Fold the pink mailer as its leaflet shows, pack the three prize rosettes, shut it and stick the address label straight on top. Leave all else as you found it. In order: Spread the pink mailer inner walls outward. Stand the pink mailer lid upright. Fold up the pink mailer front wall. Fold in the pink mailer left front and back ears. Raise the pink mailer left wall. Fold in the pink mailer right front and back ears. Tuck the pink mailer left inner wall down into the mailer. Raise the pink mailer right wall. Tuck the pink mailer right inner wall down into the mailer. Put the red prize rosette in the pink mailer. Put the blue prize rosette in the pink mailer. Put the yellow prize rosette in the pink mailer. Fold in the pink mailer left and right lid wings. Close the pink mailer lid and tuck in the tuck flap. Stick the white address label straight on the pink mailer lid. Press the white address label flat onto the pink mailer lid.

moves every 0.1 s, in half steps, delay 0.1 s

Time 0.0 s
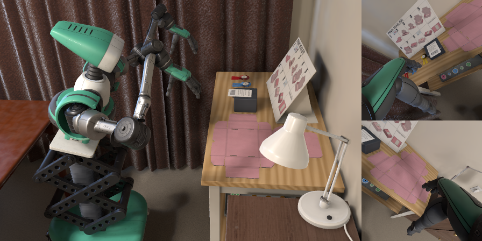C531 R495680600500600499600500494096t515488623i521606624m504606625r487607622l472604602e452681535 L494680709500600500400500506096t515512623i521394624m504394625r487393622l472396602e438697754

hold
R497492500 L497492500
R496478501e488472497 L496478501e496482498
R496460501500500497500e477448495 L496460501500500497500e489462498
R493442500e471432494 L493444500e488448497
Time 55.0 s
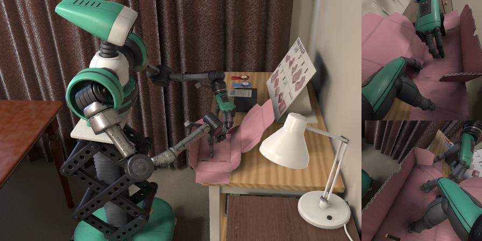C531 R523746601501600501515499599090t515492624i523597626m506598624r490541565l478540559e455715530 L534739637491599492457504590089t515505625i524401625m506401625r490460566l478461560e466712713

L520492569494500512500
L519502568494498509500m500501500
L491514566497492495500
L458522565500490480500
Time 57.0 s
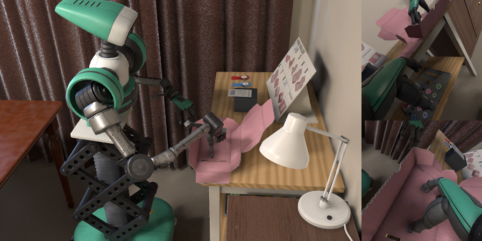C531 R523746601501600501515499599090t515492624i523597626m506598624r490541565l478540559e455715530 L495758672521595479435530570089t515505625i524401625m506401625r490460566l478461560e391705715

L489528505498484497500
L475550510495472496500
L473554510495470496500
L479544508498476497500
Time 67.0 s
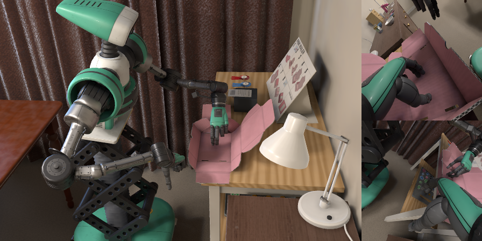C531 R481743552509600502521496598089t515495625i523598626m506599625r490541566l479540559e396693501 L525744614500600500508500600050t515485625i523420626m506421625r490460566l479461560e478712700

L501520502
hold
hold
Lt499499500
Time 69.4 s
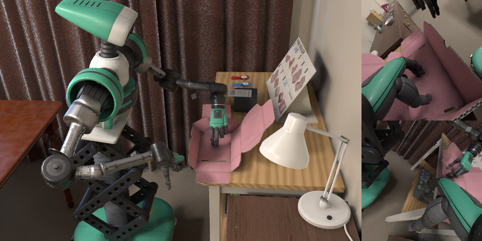C531 R481743552509600502521496598089t515495625i523598626m506599625r490541566l479540559e397693501 L525745613501600499508501600050t515486624i524421625m506421625r490460566l479461560e477712700

R535498549
R543494546502498499500 Lm500497501
R545486515 Lt497496500
R550480487
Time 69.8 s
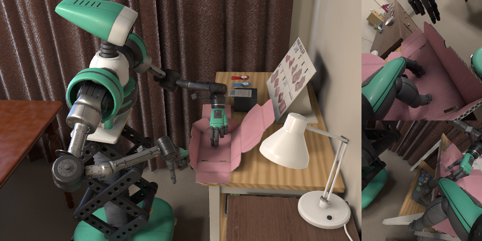C531 R486743560509600502520496598089t515495625i523598626m506599625r490541566l479540559e407693498 L525745613500600499508501600050t515486624i523421626m506421625r490460566l479461560e477712700

R558478478 Li501498500
R567482491
R571488513m500499500
R563492536
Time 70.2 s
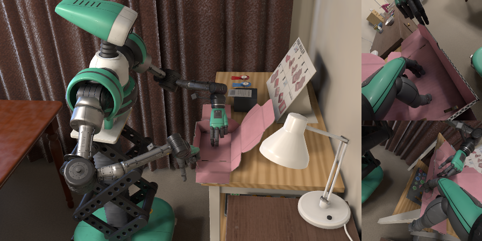C531 R497739558509600503519496598088t515495625i523598626m507599625r490541566l479540559e416697499 L525745613501600499508501600050t515486624i524421625m506421625r490460566l479461560e477712700

R550496553 Lt497495500
R535504563m500502500
R519512568m499502500 Li500497500
R507518564 Lm500497501
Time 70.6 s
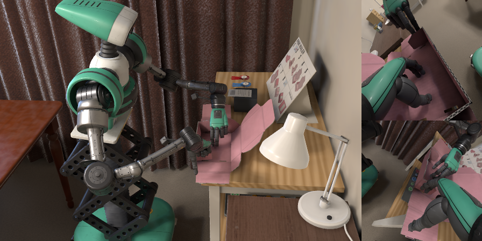C531 R507738567509600503519496598088t515495625i523598626m507597625r490541566l479540559e428705505 L525745613501600499508501600050t515486624i524421625m506421625r490460566l479461560e477712700

R497518551
R493516535i501503499
Ri501503499 Lm500497501
R502502499i501503499
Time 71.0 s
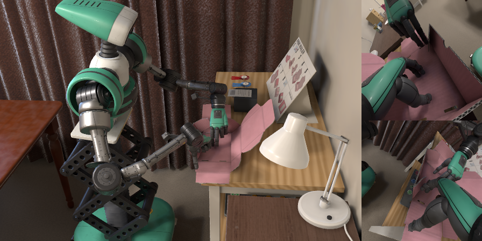C531 R507741578509600502519496598088t515495625i523597626m506599625r490541566l479540559e431709510 L525745613501600500508500600050t515486624i524420625m506420625r490460566l479461560e477712700

R510492480
R513486463i501501500 Li500498501
R511484443
R500486431e471476477
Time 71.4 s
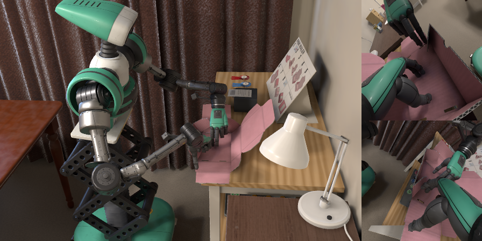C531 R507740575510600503520496598089t515495625i524600625m506599625r490541566l479540559e431708508 L525745613501600500508500600050t515486624i524420625m506420625r490460566l479461560e477712700

R485492427i500499500
R482498434502502503500 L501526502
R508504445505510511500i499499500 Lm500498501
R540508457507520517500
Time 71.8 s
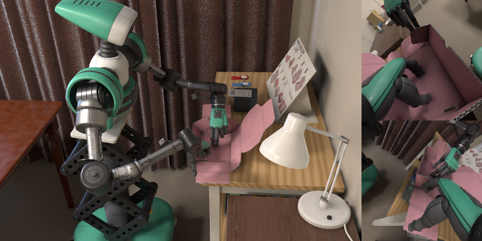C531 R505737562509600503520495598089t515495625i524599625m506599625r490541566l479540559e424702503 L525744613500600499508501600050t515486624i524421626m506420625r490460566l479461560e477712700

R566508465509526523500
R577508467509528526500
R582508466509530526500
R580510467510530525500
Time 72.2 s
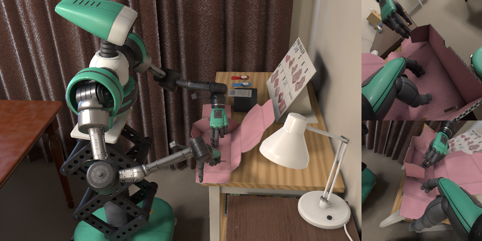C531 R515739554496600509536493593089t515495625i523599625m506599625r490541566l479540559e432704506 L525744613500600499508501600050t515486624i524421626m506420625r490460566l479461560e477712700

R580510467510530525500
R584510469509528523500 Lt496495500i500498500
R591508476507524520500
R593508490505516514500
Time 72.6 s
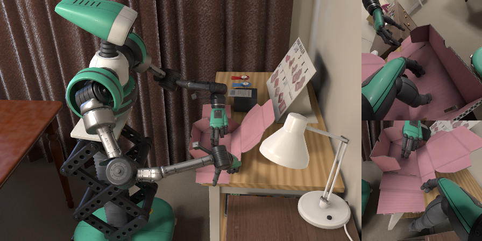C531 R530740547481597518556495583089t515495625i523599625m506599625r490541566l479540559e446705512 L525744613501600499508501600050t515486625i524421626m506420625r490460566l479461560e477712700

R583510509
R561512530 Lm500498501
R527514552
R496510557
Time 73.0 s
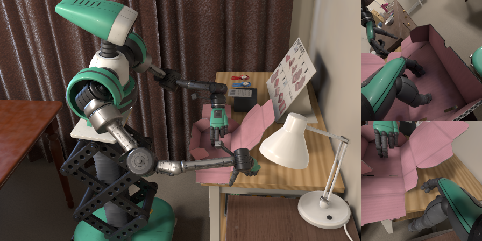C531 R545741549476595522561497579089t515495625i523599625m506599625r490541566l479540559e462701521 L525744613501600500508500600050t515486625i524421626m506420625r490460566l479461560e477712700

R474502536 L501524502m500499501
R461490508499502498500
R450480496497502495500 Lt496496499
R441478503494500492500i501499501
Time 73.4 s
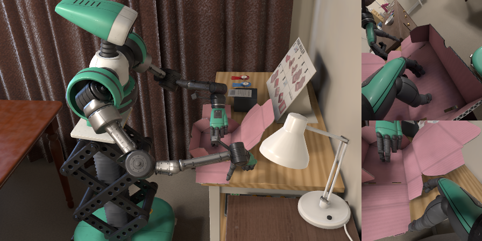C531 R541741556478595521562497579089t515495625i523600625m506599625r490541566l479540559e457704520 L525744613501600500508500600050t515486625i524421626m506420625r490460566l479461560e477712699

R442480522493500490500 Li501498499
R449486542490500490500i501498501
R463492561490500490500
R478500570492500489500 L501526504i499501501
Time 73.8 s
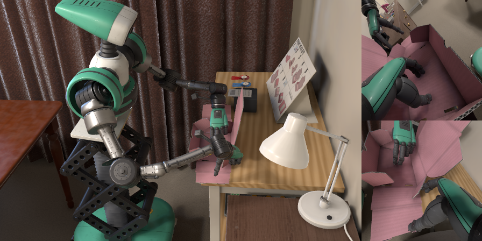C531 R530737560485598516562497578088t515495625i523598626m506599625r490541566l479540559e445707513 L525745613501600499508501600051t515486624i524419625m506421625r490460566l479461560e477712700

R496510577493498490500i502500499m502502499 Lt496494500
R511518573494498492500m502503499 Lt497493500m501496502
R518524553 Lt497493500i500502501
R517522530i499501500 Li500503500m502497501
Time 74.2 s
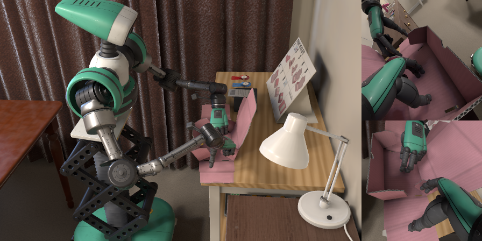C531 R528739574492599510562497578087t515495625i525597625m506597625r490541566l479540559e444710516 L526745613501600499508501600051t514486624i524418626m506421625r490460566l479461560e477712700

R511514512 L498526501t498494500i500504500
R504504499
R496492483m500501500 Li500504500
R488482467 Li500504499m501496501
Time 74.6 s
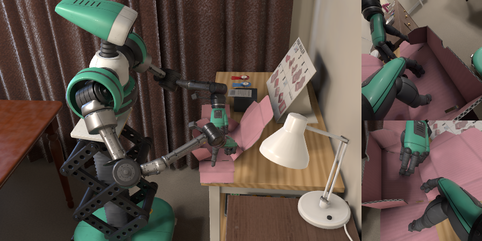C531 R529741578492599510562497578088t515495625i524598625m506598625r490541566l479540559e446711518 L526744613501600499508501600051t514487624i524419626m507421625r490460566l479461560e477712700

R489478447503500505500m500501500 Lt499493499i500505499m500496501
R493480436507498510500
R504488430511500512500 Li500501500
R512494437515502514500 Lt499493500i500500501
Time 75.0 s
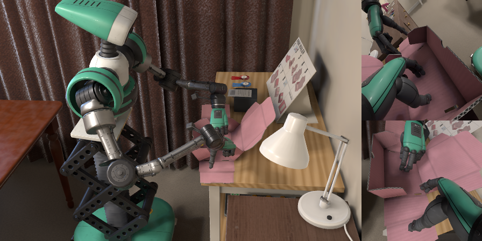C531 R527737568490599512562496578089t515495625i524598625m506599625r490541566l479540559e443708514 L526745613501600500508500600049t514486624i524423625m507421625r490460566l479461560e477712700

R509492454520508515500m500499500 Li500499501
R500488473526514516500 Lt500493500
R493486483529518516500 Li500498500
R491484487532518517500 Lt500493500
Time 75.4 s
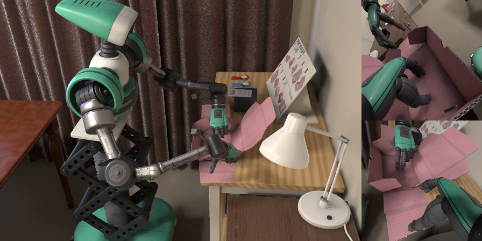C531 R527734560482595526566492574088t515495625i524598625m506599625r490541566l479540559e442707512 L526745614501600499508501600049t514486624i524423625m507421625r490460566l479461560e477712700

R491484491533518516500 Li500498500
R491486494533520516500 Li500497500
R493488497532520517500 Li500497501
R496488501532518517500e476510500 Lt501493500
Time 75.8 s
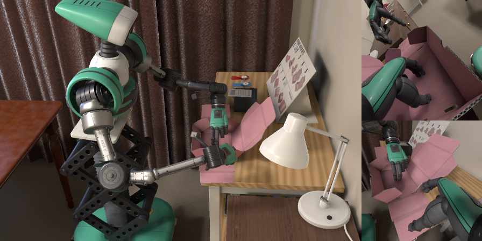C531 R525731559478584549577484562088t515495625i524598625m506598625r490541566l479540559e437709512 L526745614501600499508500600049t514486624i524422625m507420625r490460566l479461560e477712700

R497490507532518514500
R497492510532518514500
R500494514533518516500 Li500497500
R502496520532518517500 Lm500498501
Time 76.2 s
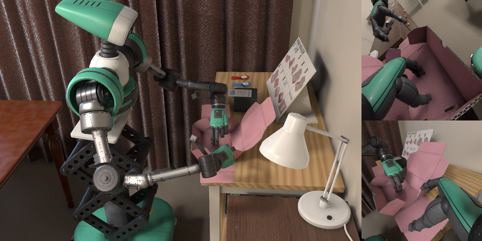C531 R523727561478568569586480547088t515495625i524598625m506598625r490541566l479540559e432712513 L526744614501600499508501600049t514485624i524422626m507420625r490460566l479461560e477712700

R505498524532520517500 Lt501494500i501496500
R505498524529518513500
R505500514
R505502507507504503500 Lm499498501
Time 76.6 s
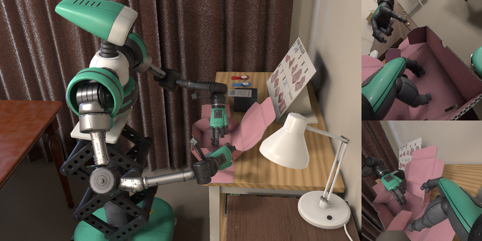C531 R523725566482549585593481531088t515495625i524598625m506598625r490541566l479540559e428716517 L526744614501600499508500600050t514485624i524421625m507420625r490460566l479461560e477712700

Lt502494499
hold
Lt502494500
Li500496500
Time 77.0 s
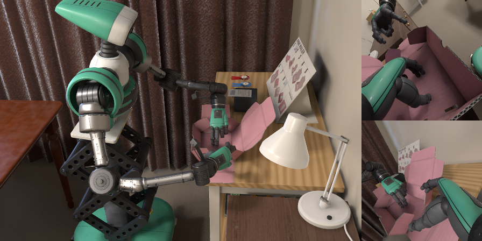C531 R524725567483547587594481529088t515495625i524598625m506598625r490541566l479540559e427717518 L526745614501600499508501600050t514486624i524421625m506420625r490460566l479461560e477712700

hold
R503502498
Lt503494500i500498501
Lm500498502
hold
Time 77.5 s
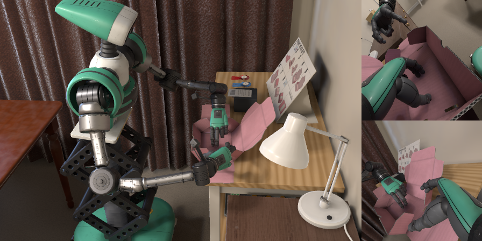C531 R524725567483547587594481529088t515495625i524598625m506598625r490541566l479540559e427717518 L526745614501600500509500600051t514486624i524419625m506420625r490460566l479461560e477712700

Li500499500m500498501
hold
R503502508509504506500 Lt503494500
R504502519520512510500
R505502528529518513500
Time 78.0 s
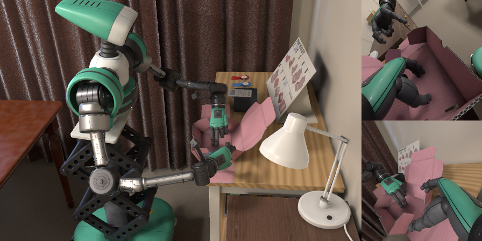C531 R524725567483545588594481528088t515495625i524598625m506598625r490541566l479540559e427717518 L526744614501600499509501600050t514486624i524420625m506421625r490460566l479461560e477712700

R505500531532520514500 Li499500500
R505500531533520516500
R505500531533520516500 Lt504494500
R505500528529518513500
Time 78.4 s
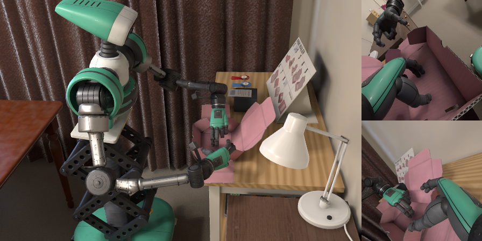C531 R524724574492524597598486512088t515495625i524598625m506598625r490541566l479540559e422722524 L526744614501600499509501600051t514486624i524420625m506421625r490460566l479461560e477712700

R505500524523514511500
R505500514515508507500 Li500501500
R503500505508504504500
hold
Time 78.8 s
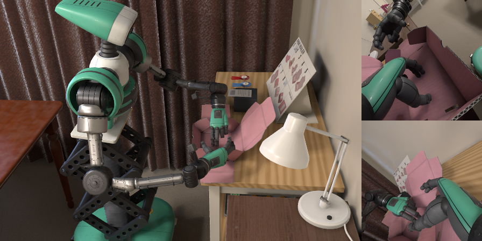C531 R525723579500508600600493500088t515495625i524598625m506598625r490541566l479540559e417726530 L526744614501600499509501600051t514486624i524420625m506421625r490460566l479461560e477712700

hold
R516508501499498506500t500499500i500502500m500502500
R527512503498496514500t500494499i500504500m500507500 Li499502500m499498501
R537518503499494523500t500493498i500505499m500508500
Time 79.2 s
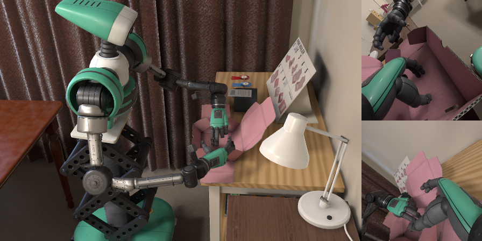C531 R526723579500507600600495500089t515494625i524599625m506599625r490541566l479540559e418726530 L526744613501600499509500600050t515486624i524420625m506421625r490460566l479461560e477712700

R538520502498494528500i500505499m500505500
R525522504497494527500 Lt505493500
R505518504498498521500
R484512502
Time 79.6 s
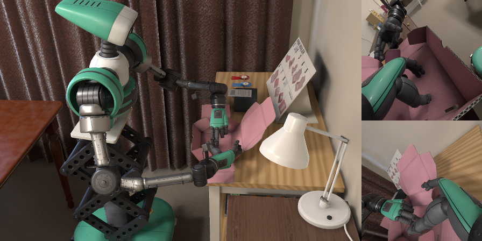C531 R532727579495507600599511504096t515488623i524606624m506606625r490541566l479540559e426723526 L526745613501600499509500600050t514486624i524420625m506421625r490460566l479461560e477712700

R471502501e468496486
R464502501e462496485 Li500503501
R464504504m498499500e463496490 Lm500497502
R465508506 Lm500497501
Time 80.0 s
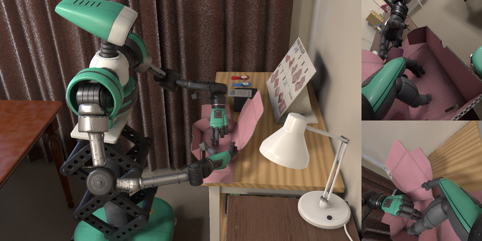C531 R527728580495507600599516504096t515488623i524606624m508607625r490541566l479540559e421722523 L526744613501600499509500600050t514486624i524420625m506421625r490460566l479461560e477712699

R470510509500498497500m497499500
R482516513501500487500m497499501
R493520517501500477500 Li499502499
R499522516501500474500
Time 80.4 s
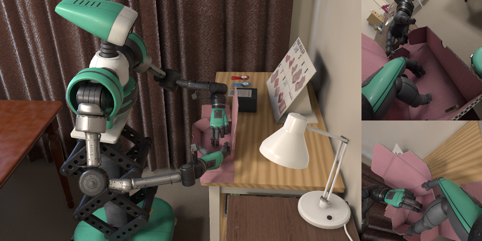C531 R520729582495508600599512504096t515488623i524606624m507607625r490541566l479540559e415723524 L526744613501600499509501600050t515486625i524421626m506421626r490460566l479461560e477712700

R500518510502500479500m497499500 Li499503499
R501514504502500489500 Li500502500
hold
Li500501500
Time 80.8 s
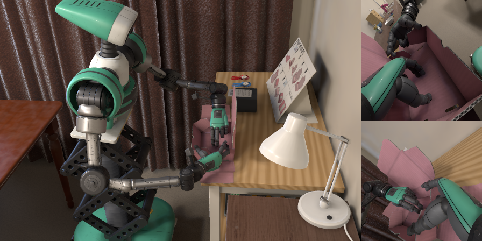C531 R520731584496507600600497504096t516487623i524606624m507606625r490541566l479540559e414727531 L526745613501600500509500600049t515485625i523422625m506420625r490460566l479461560e477712699

Rt498501500m497500500 Lm500498501
Rt497501500 Lt504494499
Li501500500
hold
Rt497500500
R503508500500500500500t498511502i500495501m499494500 Li500499500
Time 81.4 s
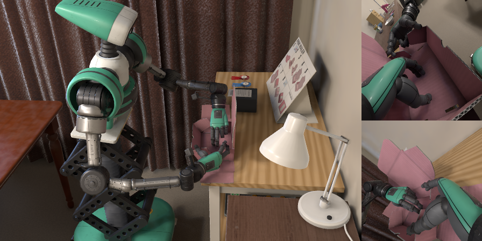C531 R520731584496507600600496504096t517488623i524606624m507606625r490541566l479540559e414727531 L526745613501600499509501600050t515486624i524422625m506420625r490460566l479461560e477712700

R506508501500498497500i500489501m500489500
R510510500501498494500i500488500m500488500 Lt504494500m500499501
R513510501500500493500t497506500i500496500m499489500 Li501499501
R513512501500500493500i500496500m499495500 Lt503494501
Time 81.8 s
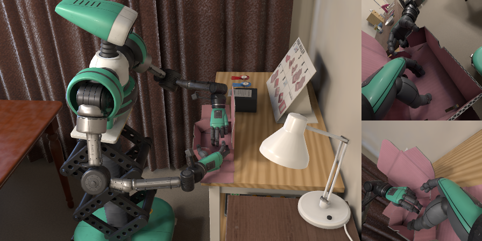C531 R520732584496507600600494505084t519497625i524595625m507597625r490541566l479540559e415727532 L526745613501600499509501600050t515486624i523422625m506420625r490460566l479461560e477712700

R511514502501500492500t495504499m499496500
R511516502500500490500t495513500i500491500m499493500r500500499l500500499 Lm500499501
R510518500500500490500t495527499i499486500m499486499r500500497l500500497 Li500498500
R508518501499500491500t494523498
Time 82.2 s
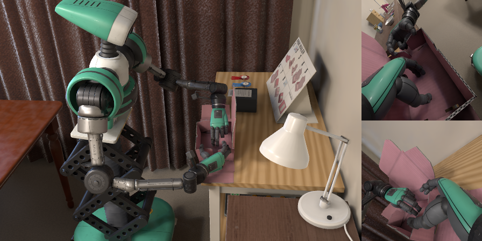C531 R522732584496507600599488504068t523506624i524589625m507590625r490541565l479540559e417728535 L526744613501600499508501600049t516485625i524422626m507420625r490460566l479461560e477712700

R506518501500500493500t493507499i500498500m499496500r500500497l501500497
Rt494493501i500505501m498503501r500500497 Lm500500501
Rt493487501i501507500m498505500l500500498 Li501497501
R503514500500500500500t492485501i500505500m499505500r499500497l500500498
